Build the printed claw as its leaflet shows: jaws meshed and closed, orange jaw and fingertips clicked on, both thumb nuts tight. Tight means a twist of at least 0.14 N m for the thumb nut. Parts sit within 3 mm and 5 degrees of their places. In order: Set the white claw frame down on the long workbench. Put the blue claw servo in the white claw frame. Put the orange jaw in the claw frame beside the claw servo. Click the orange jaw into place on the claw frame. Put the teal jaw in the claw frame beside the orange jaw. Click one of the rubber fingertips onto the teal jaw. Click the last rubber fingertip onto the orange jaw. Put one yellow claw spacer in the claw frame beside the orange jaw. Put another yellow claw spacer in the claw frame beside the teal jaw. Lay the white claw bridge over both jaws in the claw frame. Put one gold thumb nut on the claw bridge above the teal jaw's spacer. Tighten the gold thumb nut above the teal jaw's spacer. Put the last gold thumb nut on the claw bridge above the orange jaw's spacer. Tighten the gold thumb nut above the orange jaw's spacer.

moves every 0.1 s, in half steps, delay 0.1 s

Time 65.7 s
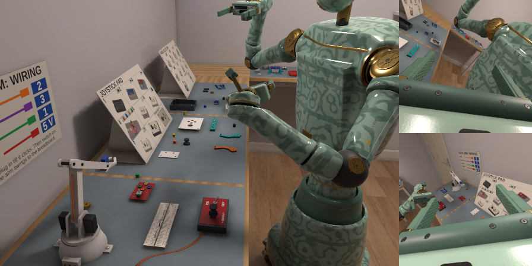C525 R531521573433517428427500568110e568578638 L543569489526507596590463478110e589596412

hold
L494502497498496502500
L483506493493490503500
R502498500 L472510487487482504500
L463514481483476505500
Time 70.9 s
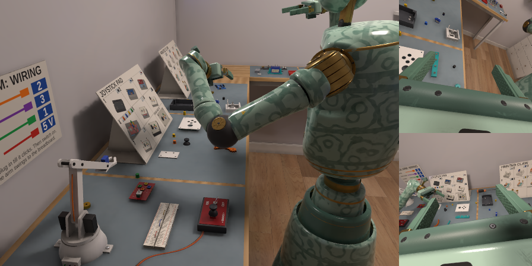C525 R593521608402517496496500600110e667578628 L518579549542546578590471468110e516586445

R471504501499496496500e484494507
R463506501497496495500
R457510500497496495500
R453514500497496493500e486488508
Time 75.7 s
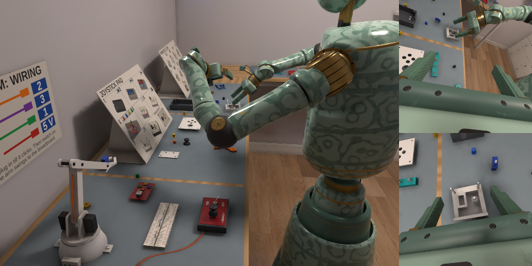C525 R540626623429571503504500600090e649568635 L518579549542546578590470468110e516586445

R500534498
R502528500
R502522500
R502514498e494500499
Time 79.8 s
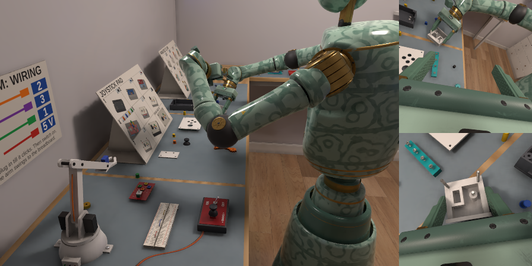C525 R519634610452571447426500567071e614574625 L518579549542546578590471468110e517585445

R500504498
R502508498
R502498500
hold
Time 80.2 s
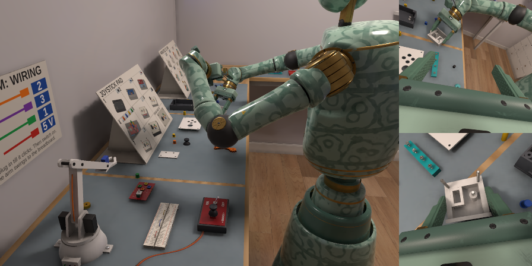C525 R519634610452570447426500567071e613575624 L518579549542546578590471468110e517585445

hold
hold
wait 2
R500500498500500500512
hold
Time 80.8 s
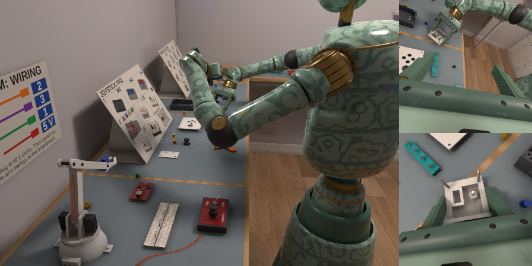C525 R519634611452570447426500567071e613575625 L518579549542546578590471468110e517585445

hold
hold
R502494500
R500482500
R500468500
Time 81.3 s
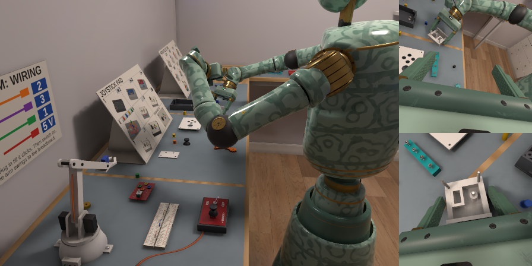C525 R519634610452570447426500567083e614575625 L518579549542546578590471468110e517585445

R504450503
R509438508
R515436517
R519452520
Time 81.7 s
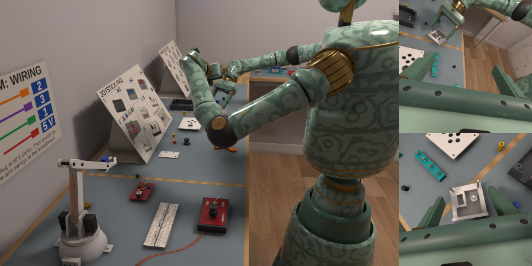C525 R520624611452571448426500567083e616569628 L518579549542546578590471468110e517585445

R512476512
R504494503
hold
hold
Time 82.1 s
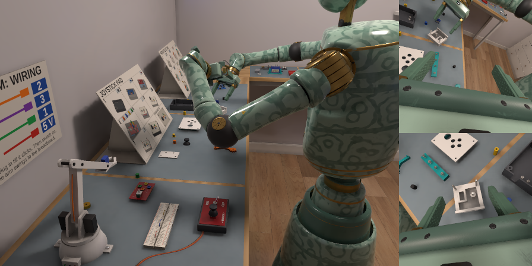C525 R522618614453571448426500567083e619566630 L518579549542546578590471468110e517585445

R502500509498510500460
R503500519498520502460
R505502527499528504460
R506502534500534502478
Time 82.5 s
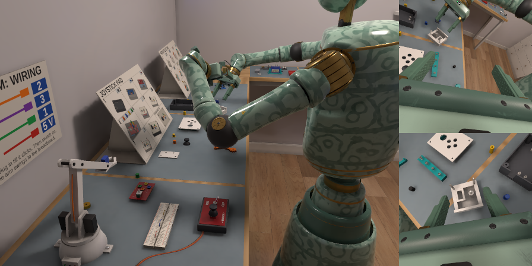C525 R522618616449570451431501572050e621567631 L518579549542546578590471468110e517585445

R506502536500536502500
R505504538499536504500
R507504538499536504500
R509502538499538504500
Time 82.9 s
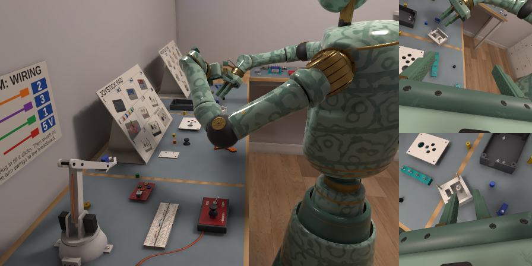C525 R523619624436569466453500588028e629567633 L518579549542546578590471468110e517585445

R508502536499536504500
R508504536500536502500
R507502538500538502500
R510502536499538504500
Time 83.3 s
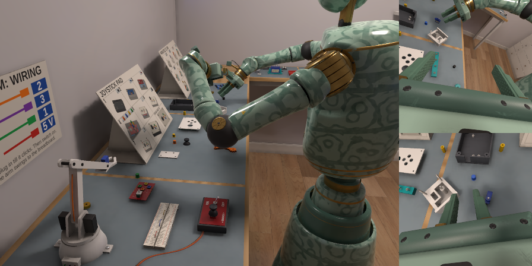C525 R525621633428568485480500598028e635565634 L518579549542546578590471468110e517585445

R510504536499536504500
R510504536500534502500
R508504532500530502500
R508502524500524502500
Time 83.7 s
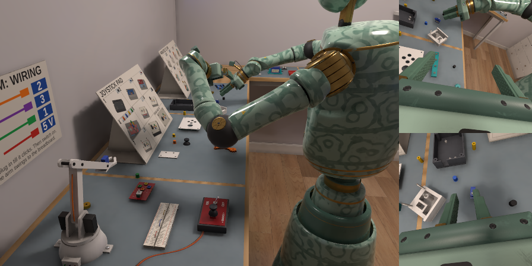C525 R527622641425566506507500600028e638565635 L518579549542546578590471468110e517585445

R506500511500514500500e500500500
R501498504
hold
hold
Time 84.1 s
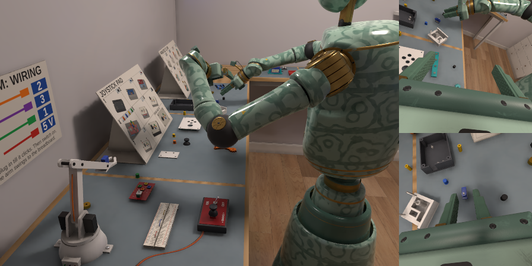C525 R528622645426566514519500598028e639566635 L518579549542546578590471468110e517585445

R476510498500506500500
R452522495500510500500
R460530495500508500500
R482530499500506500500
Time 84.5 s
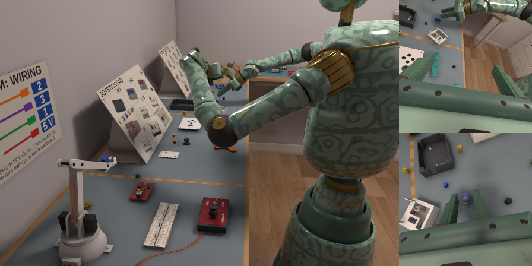C525 R522624644427566517523500597028e633568633 L518579549542546578590471468110e517585445

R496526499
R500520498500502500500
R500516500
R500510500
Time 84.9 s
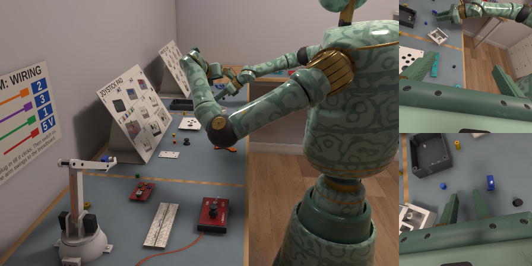C525 R520630644427566519526500597028e630572631 L518579549542546578590471468110e517585445

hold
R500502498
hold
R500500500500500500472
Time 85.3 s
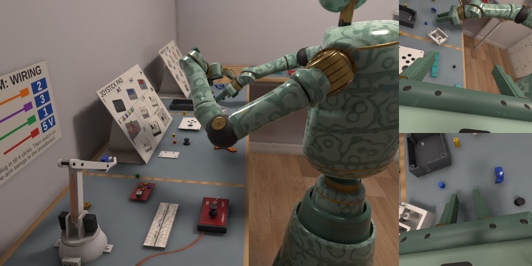C525 R520632644427566519526500597028e629573631 L518579549542546578590471468110e517585445

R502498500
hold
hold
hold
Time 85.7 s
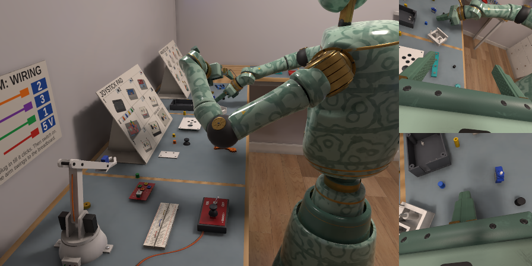C525 R520632644427566519526500597000e629573631 L518579549542546578590471468110e517585445

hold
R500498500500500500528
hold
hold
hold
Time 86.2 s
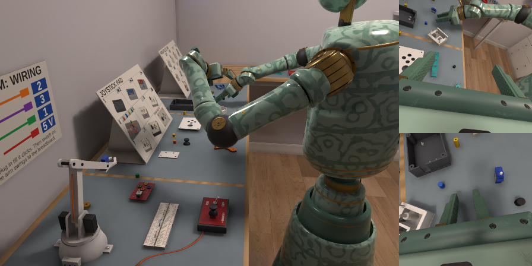C525 R520632644427566519526500597028e629573631 L518579549542546578590471468110e517585445

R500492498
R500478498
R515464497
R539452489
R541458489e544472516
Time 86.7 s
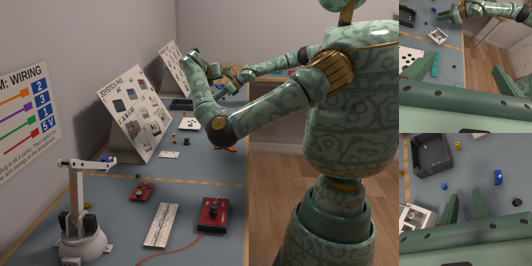C525 R521628644427566519526500597028e631571632 L518579549542546578590471468110e517585445

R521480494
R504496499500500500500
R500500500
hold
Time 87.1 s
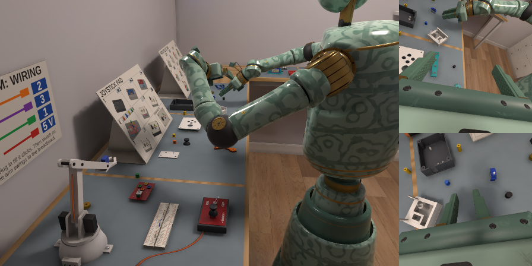C525 R526623642427566520526500597028e637568634 L518579549542546578590471468110e516586445

R493498515500504500500
R477500547500508500500
R468504565502510500500
R470506564502510500500
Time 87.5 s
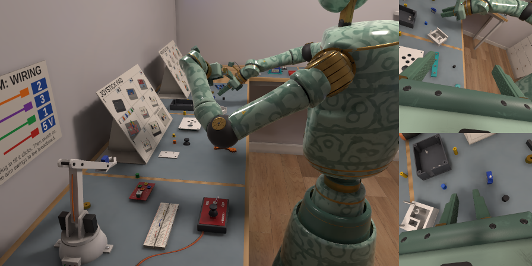C525 R524623647428566522529500596028e634568634 L518579549542546578590471468110e516585445

R475506557500510500500
R479510547500508500500
R483514538502506500500
R489520528
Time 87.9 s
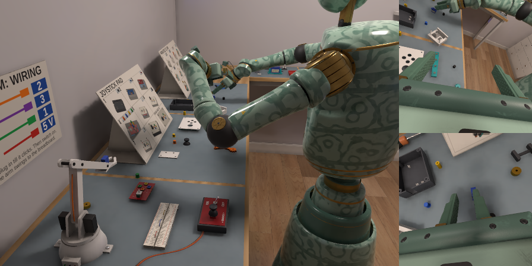C525 R518625660430566526535500594028e625569631 L518579549542546578590471468110e516585445

R492522519
R496520509500502500500
R499516504
R502512500
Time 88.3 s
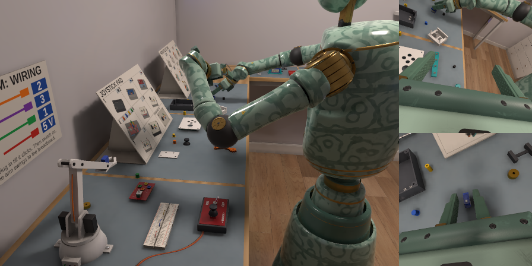C525 R516630664430566527537500593028e621572629 L518579549542546578590471468110e516585445

R502508498
R502504500
R500502500
hold
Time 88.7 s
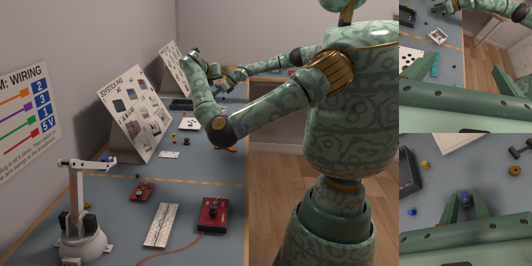C525 R516632664430566528537500593028e620573628 L518579549542546578590471468110e516585445

hold
R502498500502500500472
hold
hold
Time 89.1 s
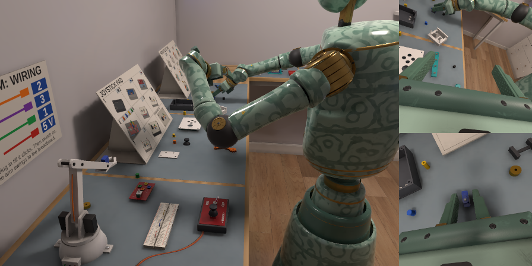C525 R516632664430566528537500593014e620573628 L518579549542546578590471468110e516586445

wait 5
R500498498
hold
hold
R509472494500498500500
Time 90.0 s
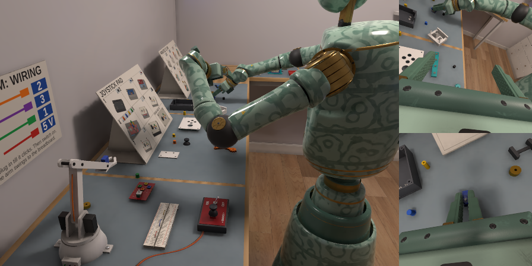C525 R516632664430566528537499593011e620573628 L518579549542546578590471468110e516586445

R521448486498496500500
R546444470496490497500e562458530
R570450452497484495500e584454532
R583452444497482493500
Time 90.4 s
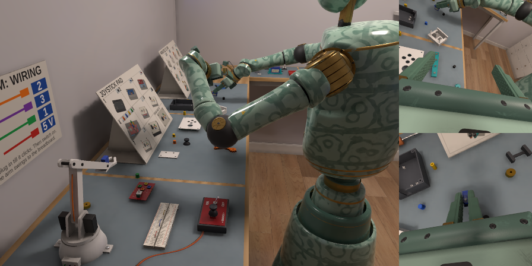C525 R521624661430567526534500594011e628567632 L518579549542546578590471468110e517585445

R583454444497480493500
R570460452497482495500
R554470461497488495500
R528484479496494497500
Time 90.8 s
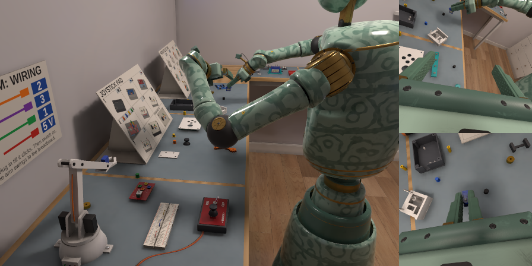C525 R538614650430569516521499598011e648560636 L518579549542546578590471468110e516586445

R510494492
R500500498500498500500
hold
hold
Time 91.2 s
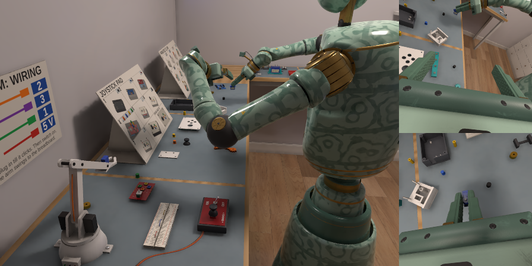C525 R542612647430570513518500598011e652558636 L518579549542546578590470468110e516586445

R502498498 B500499501
B500493509
B501481524
B502468540
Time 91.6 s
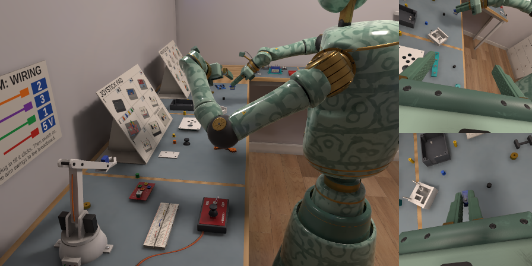C525 R541612647430570512517500599011e651558637 L518579548541546579591471469110e518586445

B502460550
B502457555
B503457555
B502462548
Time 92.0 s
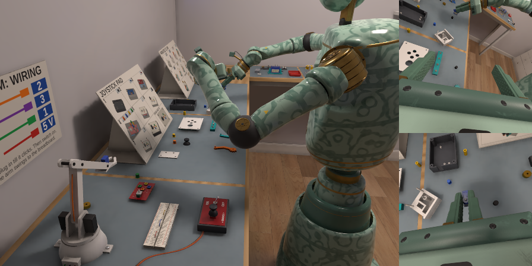C525 R527612647429570502503500600011e638558653 L519579547530546584594471483110e533586444

B501472536
B501485519
B500491511
B497487516
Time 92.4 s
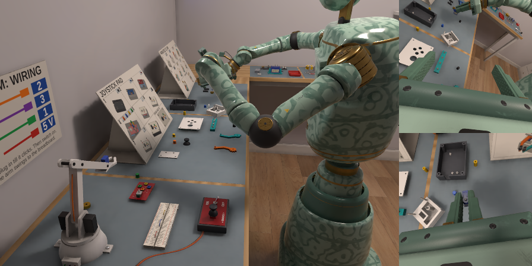C525 R517612646429570494492500600011e626558664 L520579545521546586595471493110e545586444

B494477529
B493468541
B492462549
B491460551
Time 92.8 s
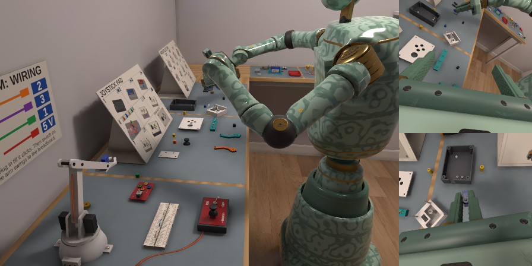C525 R511612643430570488483500599011e618558671 L523579543513546588596471501110e557586445

B492461551
B493467543
B494475532
B497486518
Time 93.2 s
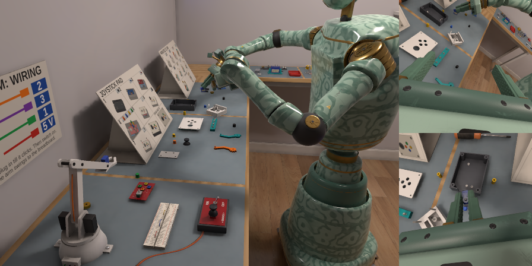C525 R503612637433570478469500595011e604558680 L529579540500546589594471516110e577586448

B498493509
B494490514
B490481527
B486473538
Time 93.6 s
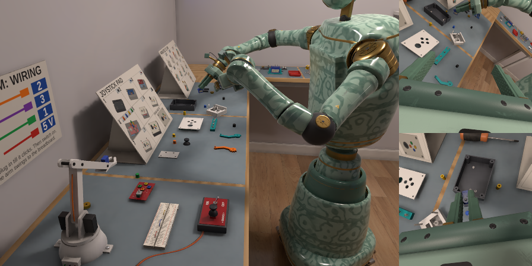C525 R500612634434571474464500593011e600558683 L531580538495546589593470520110e584586449

B483468545
B481464551
B482465551
B484469545
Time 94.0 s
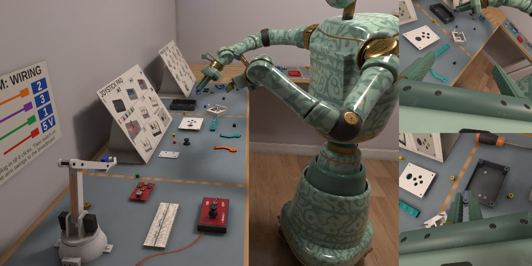C525 R497612627438570466452500587011e589558688 L541579536483546587590471533110e606586455

B487475535
B491484523
B496494509
hold
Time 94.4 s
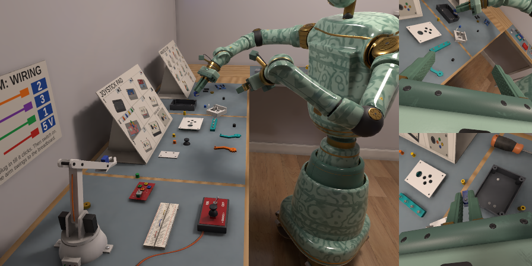C525 R496612620442570459442500582011e580558691 L549579535474546585586471542110e622586461

hold
hold
hold
hold
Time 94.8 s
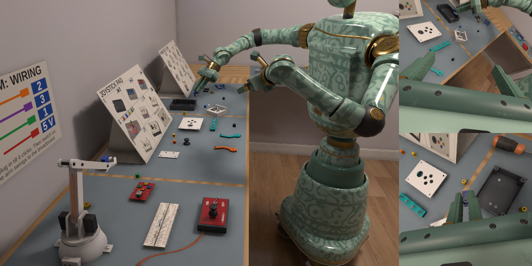C525 R496612620442570459442500582011e580558691 L549579535474546585586471543110e623586461

R505496497
R524488490500496502500
R550480483498490502500
R578488472498486502500
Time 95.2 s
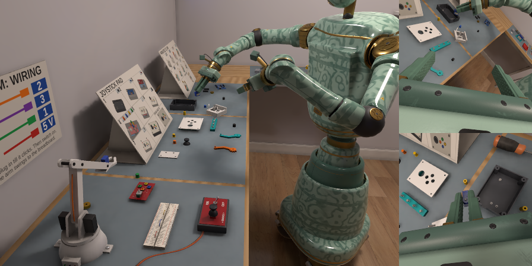C525 R498611619442570458441500581011e581558692 L549579534474546585586471543110e623586461

R596500463497484504500
R603508460497482504500
R601516459496480501500
R583522466496484501500
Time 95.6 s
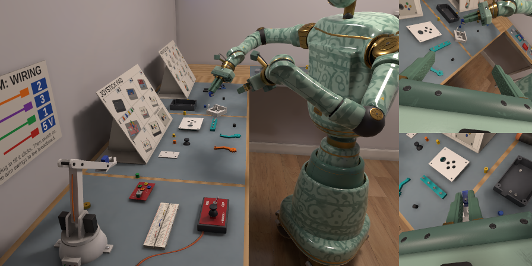C525 R517610612445568451432499574011e588557698 L549579534474546585586471542110e623586461

R564526475498488502500
R533518488
R511506496500496500500
R502500498500498500500
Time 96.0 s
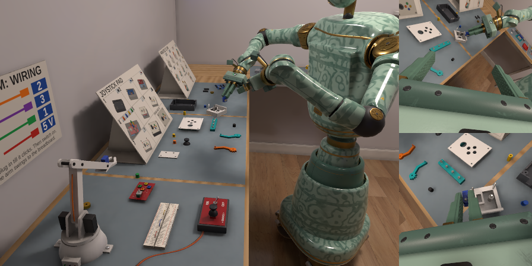C525 R531615606449566445426499568011e591559699 L549579534474546585586471543110e623586461

hold
hold
R472516511
R448530517500502500500
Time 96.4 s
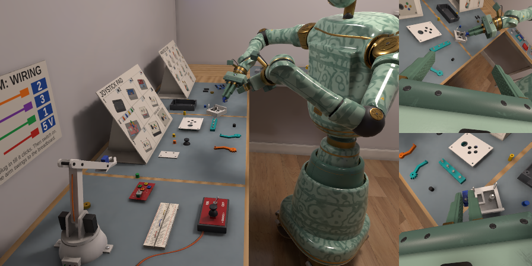C525 R530615606449566445426499567011e591559699 L549579534474546585586471543110e623586461

R461534513
R484532507
R497526504e493504495
R502522502
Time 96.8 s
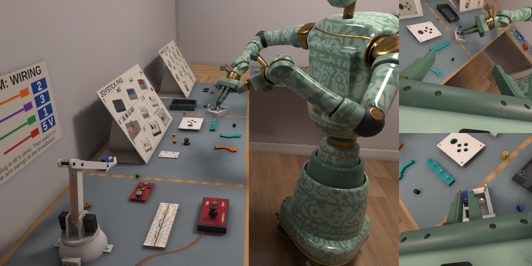C525 R523623609449566445426500568011e589562697 L549579534474546585586471543110e623586461

R500514500
R502510500
R502504500
R500502500
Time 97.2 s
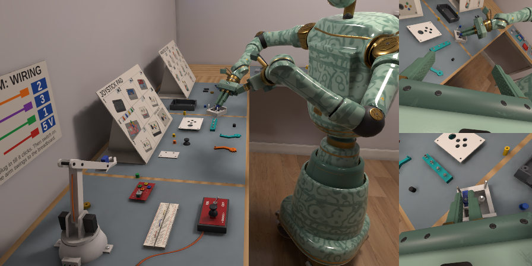C525 R523626609449566445426499568011e588563696 L549579534474546585586471543110e623586461

R500502500
hold
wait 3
R500500500
R498502498
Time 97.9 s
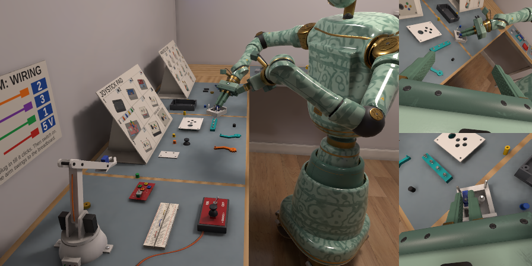C525 R523626609449566445426499568011e588563696 L549579534474546585586471543110e623586461

hold
R500502498
R500504498
R500506500
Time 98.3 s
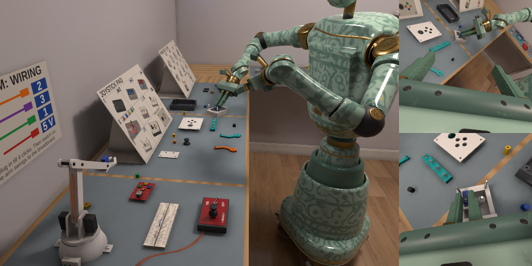C525 R522627608449566445427500568011e587563696 L549579534474546585586471543110e623586461

R502508500
R502508500
R502510500
R502510500
